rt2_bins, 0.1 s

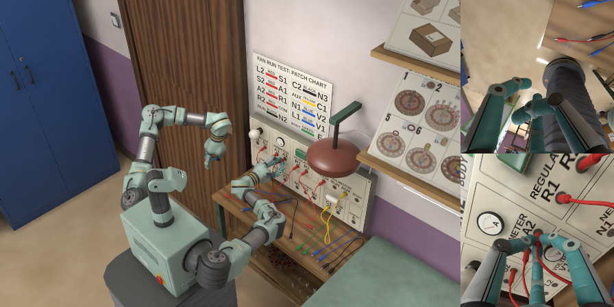R 699 110 220, 100 -4 0, 0 0 -100, 5, tips 0 -10 145, 11 6 145, -8 5 145. L 469 315 230, -18 18 -97, 71 -65 -25, 29, tips 0 -28 102, 17 -10 147, -17 -9 146. Base. Camera -456 -954 1551, 49 60 -63, 73 -68 -7

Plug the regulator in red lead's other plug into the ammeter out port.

0 126 128 128 128 128 128 225 128 128 128 128 128 128 128 128 128 129 128 128 128 128 128 203 128 128 128 128 128 128 128 128 128 128 128 128
